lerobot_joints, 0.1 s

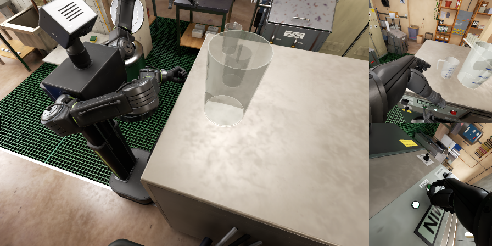R joints 111 -17 -110 112 20 -80 28, 402 225 1276, 99 -3 -15, 0 99 -17, 0, tips 28 65 79, 24 92 102, 5 33 54, -8 31 50, -19 31 46. L joints 33 119 19 115 124 -66 81, 362 273 1596, 37 -65 -66, -88 -48 -1, 81, tips 13 10 103, 18 -89 104, 3 -89 105, -11 -90 102, -24 -88 86. Torso joints 927. Camera 603 -439 1927, -18 53 -83, 95 31 -1
{"right_j1.pos": 110.6, "right_j2.pos": -17.0, "right_j3.pos": -110.3, "right_j4.pos": 111.8, "right_j5.pos": 19.6, "right_j6.pos": -80.3, "right_j7.pos": 27.6, "right_grip.pos": 0, "right_thumb_x.pos": 27.8, "right_thumb_y.pos": 65.3, "right_thumb_z.pos": 79.4, "right_index_x.pos": 24.1, "right_index_y.pos": 92.5, "right_index_z.pos": 101.9, "right_middle_x.pos": 4.6, "right_middle_y.pos": 33.4, "right_middle_z.pos": 53.7, "right_ring_x.pos": -8.4, "right_ring_y.pos": 31.5, "right_ring_z.pos": 49.5, "right_little_x.pos": -18.6, "right_little_y.pos": 31.1, "right_little_z.pos": 45.5, "left_j1.pos": 32.6, "left_j2.pos": 119.3, "left_j3.pos": 19.4, "left_j4.pos": 114.8, "left_j5.pos": 123.7, "left_j6.pos": -65.6, "left_j7.pos": 81.2, "left_grip.pos": 100, "left_thumb_x.pos": 12.6, "left_thumb_y.pos": 10.3, "left_thumb_z.pos": 103.3, "left_index_x.pos": 17.8, "left_index_y.pos": -89.0, "left_index_z.pos": 104.3, "left_middle_x.pos": 3.3, "left_middle_y.pos": -89.5, "left_middle_z.pos": 105.3, "left_ring_x.pos": -10.6, "left_ring_y.pos": -90.1, "left_ring_z.pos": 102.1, "left_little_x.pos": -23.6, "left_little_y.pos": -87.9, "left_little_z.pos": 85.8, "t1.pos": 927.4}

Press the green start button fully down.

{"right_j1.pos": 111.1, "right_j2.pos": -17.0, "right_j3.pos": -108.5, "right_j4.pos": 112.2, "right_j5.pos": 22.7, "right_j6.pos": -80.6, "right_j7.pos": 26.4, "right_grip.pos": 0, "right_thumb_x.pos": 27.8, "right_thumb_y.pos": 65.3, "right_thumb_z.pos": 79.3, "right_index_x.pos": 21.4, "right_index_y.pos": 89.6, "right_index_z.pos": 102.9, "right_middle_x.pos": 4.6, "right_middle_y.pos": 33.3, "right_middle_z.pos": 54.0, "right_ring_x.pos": -8.4, "right_ring_y.pos": 31.6, "right_ring_z.pos": 49.4, "right_little_x.pos": -18.4, "right_little_y.pos": 31.1, "right_little_z.pos": 45.5, "left_j1.pos": 32.5, "left_j2.pos": 119.3, "left_j3.pos": 19.4, "left_j4.pos": 114.8, "left_j5.pos": 123.7, "left_j6.pos": -65.5, "left_j7.pos": 81.2, "left_grip.pos": 100, "left_thumb_x.pos": 12.6, "left_thumb_y.pos": 10.3, "left_thumb_z.pos": 103.3, "left_index_x.pos": 17.8, "left_index_y.pos": -89.0, "left_index_z.pos": 104.3, "left_middle_x.pos": 3.3, "left_middle_y.pos": -89.5, "left_middle_z.pos": 105.3, "left_ring_x.pos": -10.6, "left_ring_y.pos": -90.1, "left_ring_z.pos": 102.1, "left_little_x.pos": -23.7, "left_little_y.pos": -87.9, "left_little_z.pos": 85.8, "t1.pos": 927.5}
